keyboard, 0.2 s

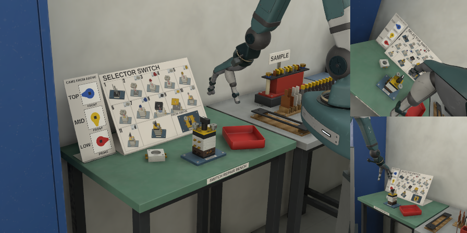R 159 502 1513, 0 100 0, -66 0 75, 96, tips 15 -12 123, 21 106 124, 4 106 125. Base. Camera 757, 0 36 93, 100 0 0

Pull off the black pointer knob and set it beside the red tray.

> f17
